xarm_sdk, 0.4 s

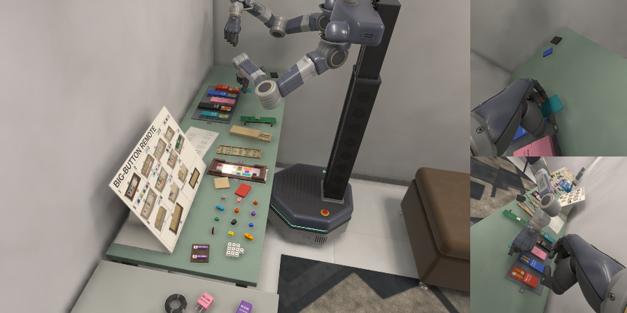R 532 -104 261, 0 0 -100, -1 100 0, 8, tips 17 31 107, 18 63 108, 6 44 74, -10 40 66, -21 39 60. L 452 -19 62, 0 -2 -100, -3 100 -2, 18, tips 17 -23 107, 17 -69 108, 6 -43 67, -9 -41 60, -21 -40 54. Base. Camera 224 1564 915, 13 -76 -63, -98 -19 3
right.set_servo_cartesian([532.3, -104.4, 261.1, 179.8, -0.3, -179.5])
right.set_gripper_position(68)
right.move_thumb(17.2, 30.7, 106.6)
right.move_index(17.7, 63.0, 108.1)
right.move_middle(6.4, 43.8, 74.3)
right.move_ring(-10.0, 39.8, 65.8)
right.move_little(-21.5, 38.9, 59.5)
left.set_servo_cartesian([452.3, -19.0, 61.8, -178.9, 0.0, -178.2])
left.set_gripper_position(162)
left.move_thumb(17.0, -23.1, 106.7)
left.move_index(16.9, -69.4, 107.9)
left.move_middle(6.4, -43.3, 66.7)
left.move_ring(-9.5, -41.2, 59.8)
left.move_little(-21.1, -40.2, 54.4)
base.move(0.0, 0.0, 0.0)

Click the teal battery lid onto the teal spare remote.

right.set_servo_cartesian([532.4, -104.3, 260.8, 179.8, -0.3, -179.5])
right.set_gripper_position(67)
right.move_thumb(17.2, 30.5, 106.9)
right.move_index(17.4, 63.0, 108.0)
right.move_middle(6.4, 43.8, 74.0)
right.move_ring(-10.0, 39.8, 65.5)
right.move_little(-21.2, 39.0, 59.8)
left.set_servo_cartesian([487.0, 77.1, 63.5, -179.4, -0.2, -178.7])
left.set_gripper_position(30)
left.move_thumb(16.9, -26.1, 105.5)
left.move_index(17.1, -65.8, 106.7)
left.move_middle(6.4, -43.3, 66.6)
left.move_ring(-9.5, -41.4, 59.5)
left.move_little(-20.8, -40.2, 54.4)
